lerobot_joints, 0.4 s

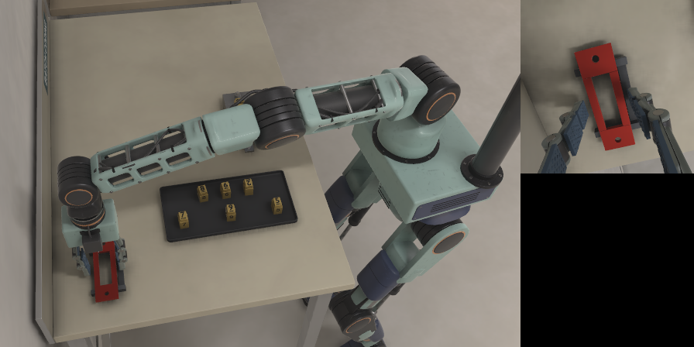R joints -11 73 -27 38 27 73 -89, 722 25 38, 0 0 -100, -99 12 0, 58. Torso joints 391. Base. Camera 683 683 1134, -25 -56 -79, -94 34 6
{"j1.pos": -10.6, "j2.pos": 73.0, "j3.pos": -27.1, "j4.pos": 38.3, "j5.pos": 27.1, "j6.pos": 72.9, "j7.pos": -89.5, "grip.pos": 42, "t1.pos": 391.3, "forward.pos": 0.0, "left.pos": 0.0, "turn_left.pos": 0.0}

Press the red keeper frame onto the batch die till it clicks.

{"j1.pos": -10.6, "j2.pos": 73.4, "j3.pos": -27.0, "j4.pos": 38.5, "j5.pos": 27.1, "j6.pos": 72.2, "j7.pos": -89.5, "grip.pos": 42, "t1.pos": 391.4, "forward.pos": 0.1, "left.pos": 0.0, "turn_left.pos": 0.0}
